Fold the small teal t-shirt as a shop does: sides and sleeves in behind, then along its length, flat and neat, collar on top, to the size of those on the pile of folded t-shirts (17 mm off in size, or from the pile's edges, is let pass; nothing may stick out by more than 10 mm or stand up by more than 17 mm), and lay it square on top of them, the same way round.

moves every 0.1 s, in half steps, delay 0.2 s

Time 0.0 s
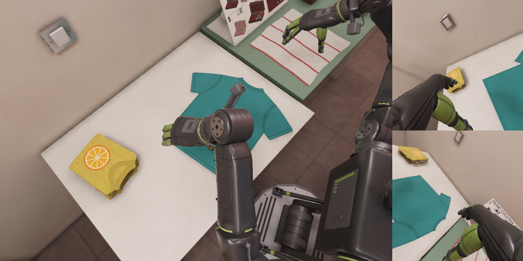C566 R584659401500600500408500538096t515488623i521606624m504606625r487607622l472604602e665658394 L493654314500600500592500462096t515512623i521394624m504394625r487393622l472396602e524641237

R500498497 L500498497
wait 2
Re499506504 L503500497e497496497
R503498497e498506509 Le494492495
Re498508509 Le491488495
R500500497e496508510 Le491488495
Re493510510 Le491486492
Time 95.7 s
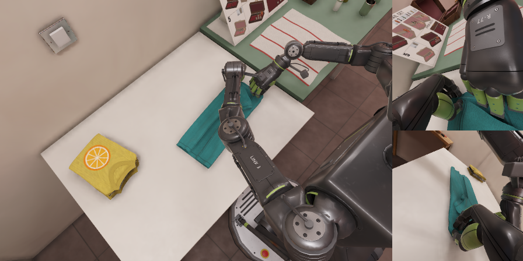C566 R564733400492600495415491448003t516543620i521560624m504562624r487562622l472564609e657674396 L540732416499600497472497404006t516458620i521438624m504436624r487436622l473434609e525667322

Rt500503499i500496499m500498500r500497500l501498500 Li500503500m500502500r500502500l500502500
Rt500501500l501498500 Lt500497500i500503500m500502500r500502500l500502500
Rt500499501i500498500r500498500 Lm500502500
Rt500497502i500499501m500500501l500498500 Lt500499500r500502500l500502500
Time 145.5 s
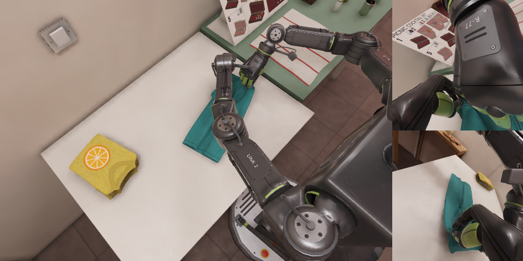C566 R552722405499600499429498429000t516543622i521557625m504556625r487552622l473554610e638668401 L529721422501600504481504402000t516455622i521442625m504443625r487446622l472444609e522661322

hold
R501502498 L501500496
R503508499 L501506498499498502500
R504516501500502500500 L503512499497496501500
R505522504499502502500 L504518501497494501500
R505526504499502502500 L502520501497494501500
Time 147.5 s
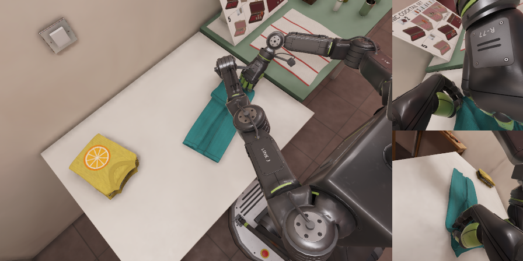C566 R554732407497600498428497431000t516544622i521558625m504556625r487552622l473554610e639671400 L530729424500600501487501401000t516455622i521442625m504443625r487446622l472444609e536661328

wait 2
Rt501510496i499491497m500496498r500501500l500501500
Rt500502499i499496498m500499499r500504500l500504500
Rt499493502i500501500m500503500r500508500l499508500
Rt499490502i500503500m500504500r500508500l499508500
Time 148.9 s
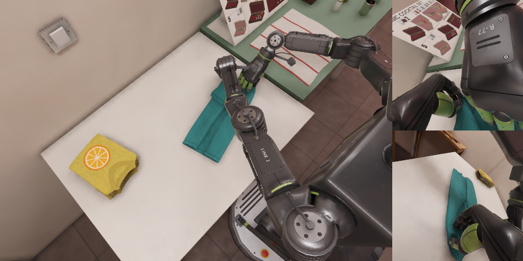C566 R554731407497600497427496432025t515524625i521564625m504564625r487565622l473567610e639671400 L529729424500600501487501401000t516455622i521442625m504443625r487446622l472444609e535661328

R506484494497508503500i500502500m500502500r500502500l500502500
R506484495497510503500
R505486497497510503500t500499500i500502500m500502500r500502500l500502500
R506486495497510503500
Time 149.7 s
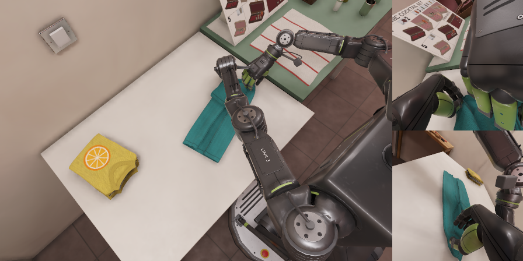C566 R556726406490599494417488445028t515525624i521568625m504568625r487569622l473571610e648670400 L529729424500600501487501401000t516455622i521442625m504443625r487446622l472444609e535661328

R499494477494528513500t500499500i500501500m500501500r500502499l500502500
R494494473495530515500m500501500
R493496470495530515500t501498500i500501500m500501500r500502500
R493496468495530515500i500501500m500501500
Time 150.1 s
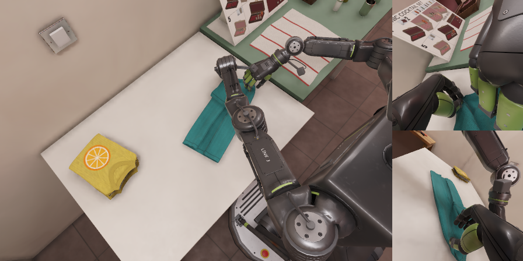C566 R555724402477597494409476467030t514524625i521570625m504570625r487570621l473573610e659670396 L530729424500600501487501401000t516455622i521442625m504443625r487446622l472444609e535661328

R493496468496532513500i500501500m500501500l500501500
R493498470496532511500i500501500m500501500
R488498471496530511500
R486498472499528510500
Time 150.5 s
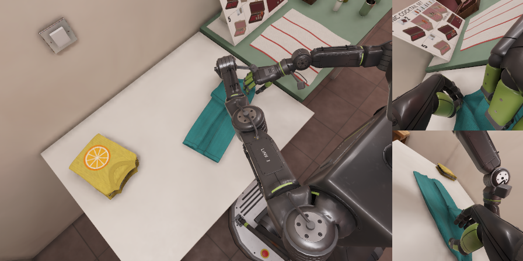C566 R554724397467594497407467487033t515523625i521571625m504571625r487572622l473573610e665670395 L530729424500600501487501401000t516455622i521442625m504443625r487446622l472444609e535661328

R480498477501528509500t500499500i500501500m500501500r500501500
R476498482504528508500
R476498484504530508500
R475498486502530507500
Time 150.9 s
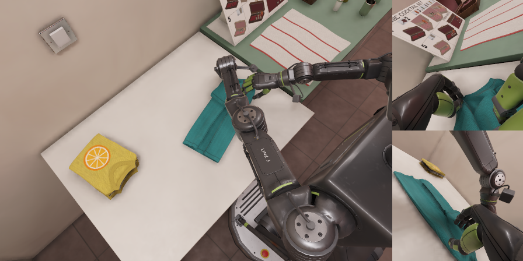C566 R550724392460591504409460507034t515522625i521572625m504572625r487572622l473574610e667679389 L530729424500600501487501401000t516455622i521442625m504443625r487446622l472444609e535661328

R473498487502528507500l500501500
R472498489504524508500
R472500489505522506500
R473500492503522505500
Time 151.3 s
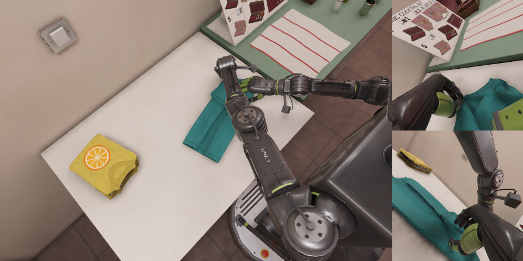C566 R544723389457589514415454526035t515522625i521572626m504572625r487573622l473574610e662696376 L530729424500600501487501401000t516455622i521442625m504443625r487446622l472444609e535661328

R476498490501520504500
R478498491503516505500
R482498492503512503500
hold
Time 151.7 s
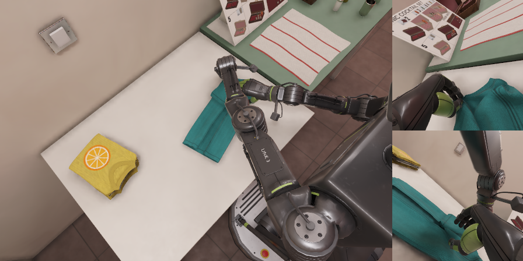C566 R538723388456587521422451538035t515522625i521572626m504572625r487573622l473575610e654707364 L530729424500600501487501401000t516455622i521442625m504443625r487446622l472444609e536661328

R499498497500502500500
hold
hold
R492500498499498497500
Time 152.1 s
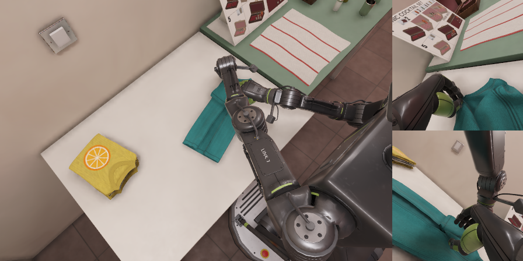C566 R536723388456587524424450541035t515522625i521572626m504572625r487573622l473575610e651710359 L530729424500600501487501401000t516455622i521442625m504443625r487446622l472444609e536661328

R484502497498496493500i500499500m500499500r500499500l500499500
R478504497495496490500
R476506497493494489500t500501500e469488530
R478508497493494487500i500499500m500499500r500499500e471486533
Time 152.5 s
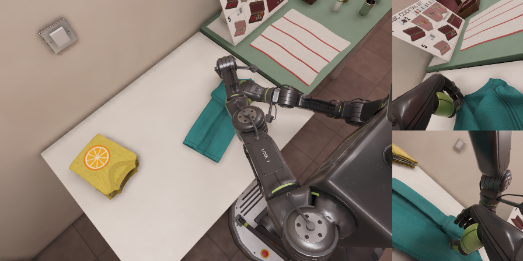C566 R534724388460589521421454541034t515522625i521571625m504571625r487572622l472574610e647709362 L530729424500600501487501401000t515455622i521442625m504443625r487446622l472444609e536661328

R480508498493494487500t500503500r500499500l500499500
R484508497495494488500t500501500i500499500m500499500
R490508497497494491500t500502500i500499500r500499500l500499500
R492508498496496492500t499500500m500499500
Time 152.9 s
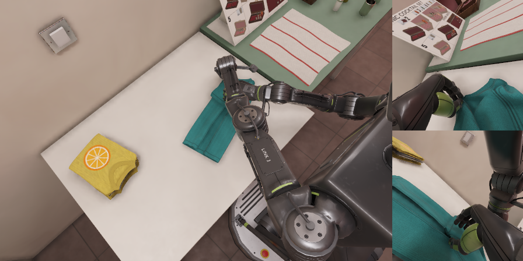C566 R530727387466593516416463539032t515524625i521571625m504571625r487571622l472573610e642707367 L530729424500600501487501401000t516455622i521442625m504443625r487446622l472444609e536661328

R494510498496496492500i500499500r500499500l500499500
R497508497497496495500
R499508497499498496500t500502500r500496500l500496500
R501504498t501506499i500497500m500499500r500494500l500494500
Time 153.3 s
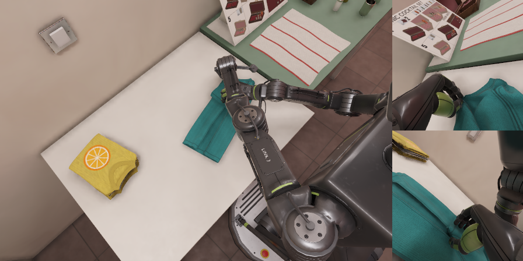C566 R528729387471595512412469537030t515524625i521569625m504570625r487570622l472572610e639705370 L530729424500600501487501401000t516455622i521442625m504443625r487446622l472444609e536661328

R501502496t501511497i500495499m500497499
Rt501515496i500492498m500496499r500496500l500496500
R503500497m500496499
Rl500498500
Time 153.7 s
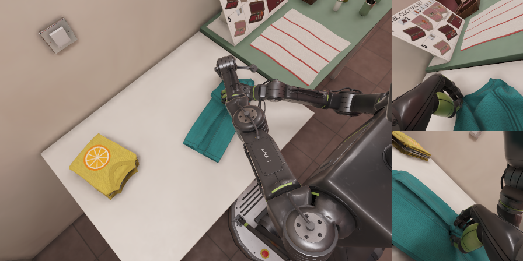C566 R529731387473596512412471537016t516534622i521564625m504567625r487564622l472566610e639705370 L530729424500600501487501401000t516455622i521442625m504443625r487446622l472444609e536661328

R503498497i500497500m500498500r500498500l500498500
Rt500503500m500498500
R503500497m500498500r500498500l500498500
R503500497t500503499i500497499m500497499r500498500l500498500
